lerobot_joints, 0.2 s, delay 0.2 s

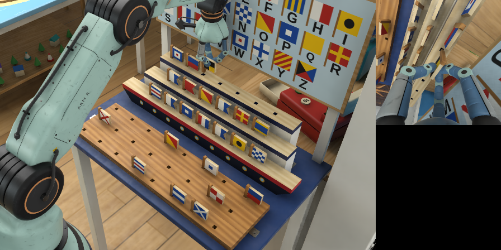R joints -6 37 60 -1 70 6, 618 61 975, 6 1 -100, 100 -1 6, 3, tips 0 -13 145, 5 6 143, -6 6 143. Torso joints 214. Base. Camera -236 -592 1733, 55 47 -69, 67 -74 2
{"j1.pos": -5.7, "j2.pos": 36.7, "j3.pos": 59.6, "j4.pos": -1.0, "j5.pos": 70.0, "j6.pos": 6.3, "grip.pos": 2, "thumb_x.pos": 0.0, "thumb_y.pos": -12.8, "thumb_z.pos": 145.1, "index_x.pos": 4.9, "index_y.pos": 5.6, "index_z.pos": 143.2, "middle_x.pos": -6.0, "middle_y.pos": 5.6, "middle_z.pos": 143.0, "t1.pos": 214.3, "forward.pos": 0.0, "left.pos": 0.0, "turn_left.pos": 0.0}

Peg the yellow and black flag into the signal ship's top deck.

{"j1.pos": -5.9, "j2.pos": 36.9, "j3.pos": 61.0, "j4.pos": -1.5, "j5.pos": 68.2, "j6.pos": 6.2, "grip.pos": 4, "thumb_x.pos": 0.0, "thumb_y.pos": 4.6, "thumb_z.pos": 135.3, "index_x.pos": -12.4, "index_y.pos": -6.8, "index_z.pos": 129.4, "middle_x.pos": 10.8, "middle_y.pos": -6.4, "middle_z.pos": 129.9, "t1.pos": 214.3, "forward.pos": -0.1, "left.pos": 0.0, "turn_left.pos": 0.0}
